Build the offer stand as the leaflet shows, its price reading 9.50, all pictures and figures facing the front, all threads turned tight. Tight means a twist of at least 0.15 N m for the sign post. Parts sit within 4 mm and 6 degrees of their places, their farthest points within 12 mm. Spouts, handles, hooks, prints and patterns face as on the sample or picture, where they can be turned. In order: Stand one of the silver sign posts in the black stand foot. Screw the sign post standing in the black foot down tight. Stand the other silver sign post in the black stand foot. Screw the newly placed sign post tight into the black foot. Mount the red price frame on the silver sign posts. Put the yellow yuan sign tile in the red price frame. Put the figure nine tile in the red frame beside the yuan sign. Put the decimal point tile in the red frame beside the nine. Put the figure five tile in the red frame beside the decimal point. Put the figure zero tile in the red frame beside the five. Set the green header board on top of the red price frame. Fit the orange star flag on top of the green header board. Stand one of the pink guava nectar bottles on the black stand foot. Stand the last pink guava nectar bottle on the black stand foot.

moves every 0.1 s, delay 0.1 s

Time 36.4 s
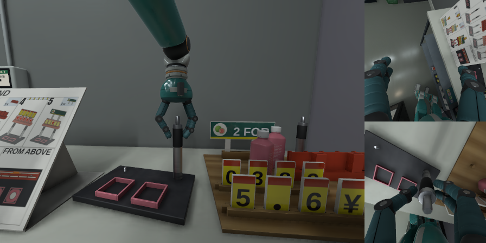C506 R497518340500600500592500540031t500476645i512524647m488524647e479445270 L394464224464587535545483588126t500575645i512426647m488426647e407447137 E454506

R501500499500466500500e505490503
R500500500500488500500
R500500500
hold
R500500500500501500500t500504500i500495499m500495499
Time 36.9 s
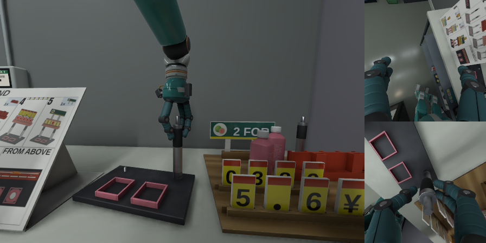C506 R497518340500600500559500581031t500476645i512524647m488524647e481441270 L394464224464587535545483588126t500575645i512426647m488426647e407447137 E454506

R500500500500502500500i500494499m500494499
R500500500500502500500t500504500
R500500500500502500500t500504500i500498500m500499500
R500500500500502500500t500504500i500501500m500501500
R500500499500502500500t500504500
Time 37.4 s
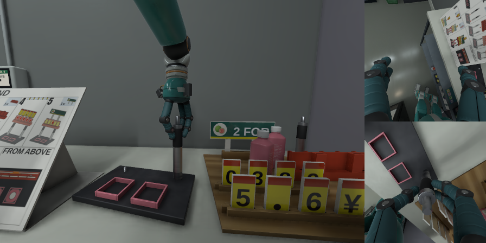C506 R497518340500600500562500579023t500480645i512520647m488520647e480441270 L394464224464587535545483588126t500575645i512426647m488426647e407447137 E454506

R500500499500503500500t500505498i500495498m500494498
R500500500500503500500t500510496i500489497m500488497
R500500500500506500500t500515493i500484495m500484495
R500499500500525500500
R499499500500545500500t500515493
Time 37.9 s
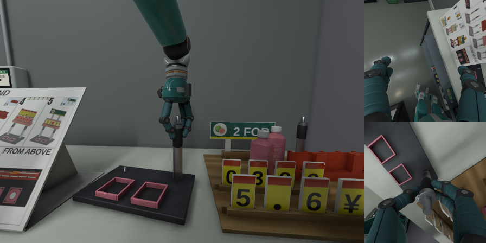C506 R497518340500600500567500575019t500483645i512519646m488519646e480442270 L394464224464587535545483588126t500575645i512426647m488426647e407447137 E454506

R499500500500555500500
R500500500500557500500
R500499500500557500500
R500499500500557500500e497508500
R500500500500557500500
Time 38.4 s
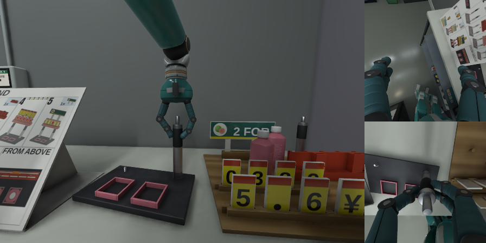C506 R497518340500600500599500487019t500483645i512518646m488518646e477449269 L394464224464587535545483588126t500575645i512426647m488426647e408447137 E454506

R501499499500557501500
R501499499500557501500
R500500499499557500500e498507500
R500499499499557500500
R500499499500558500500
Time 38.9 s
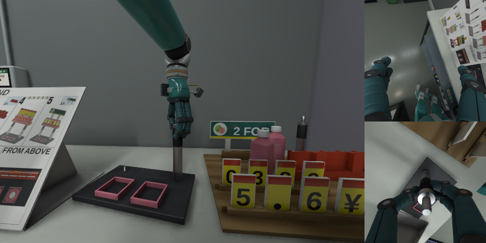C506 R497518341500600500525500403019t500482645i512517646m488517646e476454270 L394464224464586535545483588126t500575645i512426647m488426647e407447137 E454506

R500500499500557500500
R500499498500556500500e499506500
R500499498500557500500
R500500498500557500500
R500499498500557500500e499505500
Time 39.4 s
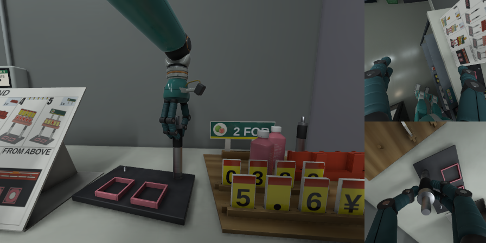C506 R498519340500600500435500424019t500481645i512517646m488517646e475458269 L394464224464587535545483588126t500575645i512426647m488426647e407447137 E454506

R500499498500557501500
R499500498500557501500
R499499498499557500500
R499499498499556500500e499504500
R499500498500557500500
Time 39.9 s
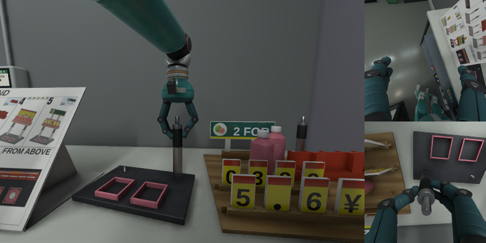C506 R498519340500600500402500522019t500482645i512517646m488517646e474462269 L394464224464587535545483588126t500575645i512426647m488426647e407447137 E454506

R499499498500557500500
R499499499500557500500e500504500
R499500499500557500500
R499499499500553500500
R499499499500533500500
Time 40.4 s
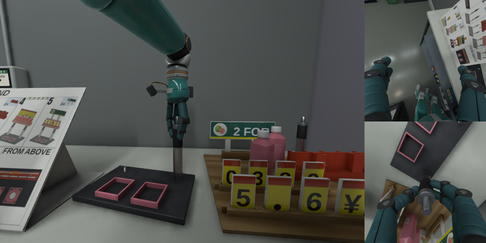C506 R498519340500600500472500596019t500482645i512517646m488517646e474465269 L394464224464586535545483588126t500575645i512426647m488426647e408447136 E454506

R499499499500512500500
hold
hold
R499499499500498500500t500513495i500491497m500491497
Rt500504499i500497499m500497499
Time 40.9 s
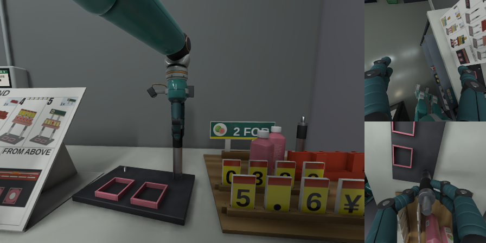C506 R497519340500600500502500600019t500482645i512517646m488517646e474466269 L394464224464587535545483588126t500575645i512426647m488426647e407447137 E454506

R500499499500497501500t500499500i500501500m500501500
R500499499500493501500t500498500i500502500m500502500
R500500500500476500500t500496500i500502500m500503500e500494500
R500500500500457500500i500502500
R500500500500446500500
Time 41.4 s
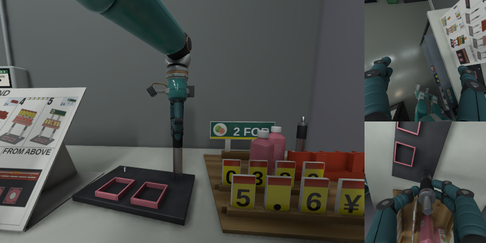C506 R498518340500600500484500599024t500480645i512521647m488521647e474465269 L394464224464587535545483588126t500575645i512426647m488426647e407447137 E454506

R500499501500443500500m500501500e501493500
R501500501500443500500i500501500
R501500501500443500500t500499500i500501500m500501500
R500500501501442500500t500498500i500501500m500501500e501493499
R500500501501442500500i500501500m500501500
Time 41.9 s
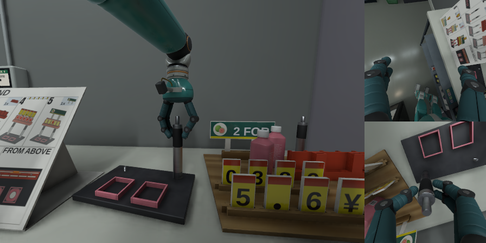C506 R498518340500600500407500536028t500477645i512522647m488522647e474462270 L394464224464587535545483588126t500575645i512426647m488426647e407447137 E454506

R500500500500443500500
R500500500500443500500e502492500
R499499501500442500500
R499499501500442500500
R500501500500442499500e501493500
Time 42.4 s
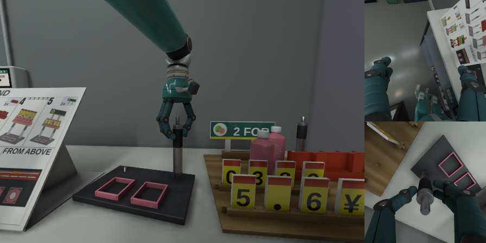C506 R497518340499600500433499426030t500476645i512523647m488523647e475458270 L394464224464587535545483588126t500575645i512426647m488426647e407447137 E454506

R500500500501443500500
R499500500500443500500
R499500500500442500500e503491500
R499500500500441500500
R500499500500442500500
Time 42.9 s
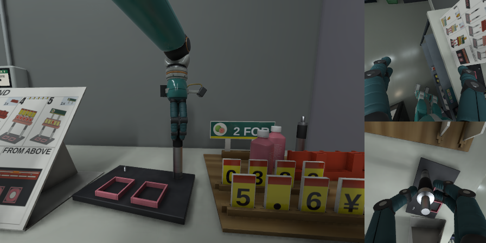C506 R497519340500600500534500406031t500476645i512523647m488523647e476453270 L394464224464586535545483588126t500575645i512426647m488426647e408447137 E454506

R500501499500442500500e502491499
R499500499500443501500
R499499499500443500500
R500499499501442500500e504488499
R500500499501442500500
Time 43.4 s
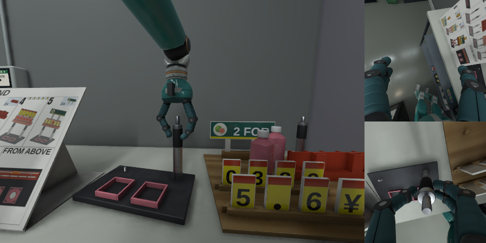C506 R497518340500600500597500476031t500476645i512523647m488523647e477449269 L394464224464587535545483588126t500575645i512426647m488426647e407447137 E454506

R500500499500442500500
R501500500500443500500e506486503
R500500500500447500500
R500500500500467500500
R500500500500488500500
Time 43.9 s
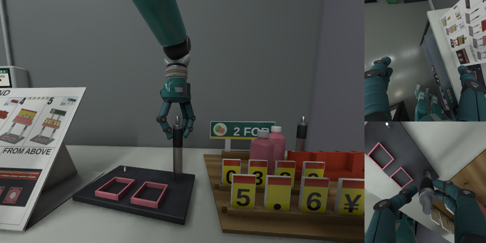C506 R497518340500600500568500573031t500476645i512523647m488523647e480442270 L394464224464587535545483588126t500575645i512426647m488426647e407447137 E454506

R500500500500498500500
hold
Rt500503500i500496500m500496500
R500500500500501500500t500504500i500495500m500495500
R500500500500502500500i500495500m500495500
R500500500500503500500t500504501i500495500m500495500
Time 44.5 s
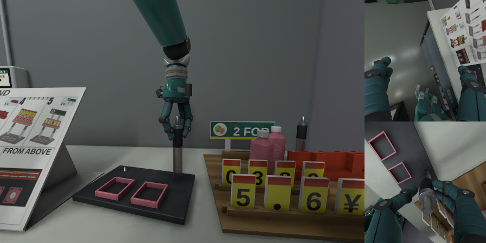C506 R497518340500600500560500580025t500478645i512520647m488520647e480442270 L394464224464587535545483588126t500575645i512426647m488426647e407447137 E454506

Rt500504501i500500499m500500499
R499500499500502500500t500504501i500501500m500501500
R499500499500503500500t500503499i500496499m500496499
Rt500508496i500489497m500489497
R500500500500506500500t500514493i500484494m500483494
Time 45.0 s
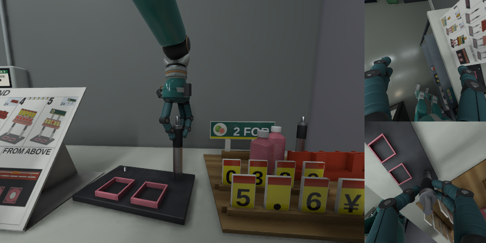C506 R497518340500600500564500577022t500482646i512521647m488521647e480442270 L394464224464587535545483588126t500575645i512426647m488426647e407447137 E454506

R500500500500525500500t500515493i500484494
R500500500500545500500t500515493i500485495m500484495
R500500500500555500500m500485495
R500499500499557500500
R500500499499558500500e497509500
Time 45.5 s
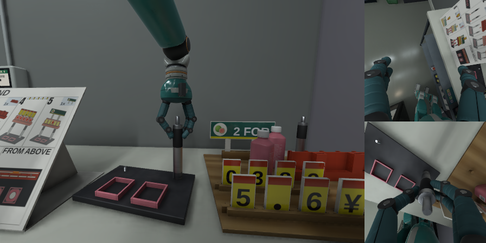C506 R497519340500600500598500519019t500482645i512517646m488518646e478448270 L394464224464587535545483588126t500575645i512426647m488426647e407447137 E454506

R500500499500557500500
R500500499500556500500
R500500499500557500500
R499500499500557500500
R500499499500558500500e498506500
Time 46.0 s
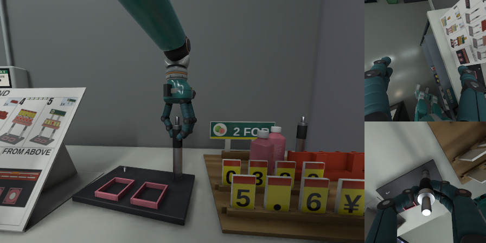C506 R497519341500600500563500423019t500481645i512517646m488517646e476454270 L394464224464587535545483588126t500575645i512426647m488426647e407447137 E454506

R500499499500557501500
R500500499500557500500t500517493i500488496m500487496
R499500499500557500500
R499499499500558500500e499506500
R500500499500557500500
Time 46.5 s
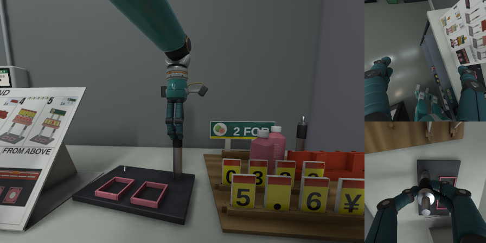C506 R498519341500600500472500404019t500481645i512516646m488517647e475457270 L394464224464587535545483588126t500575645i512426647m488426647e407447137 E454506

R500500499500557500500
R500500499500557500500
R500500499500557500500e499504500
R500500499500557500500
R500500499500557500500
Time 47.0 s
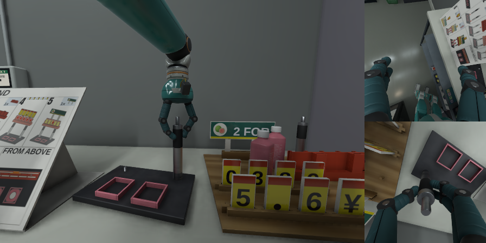C506 R498519340500600500401500489019t500481645i512516646m488517647e474461270 L394464224464587535545483588126t500575645i512426647m488426647e407447137 E454506

R499500499500557500500
R499500499500557500500e500504499
R500500499500557500500
R499500499500557500500
R499500499500557500500
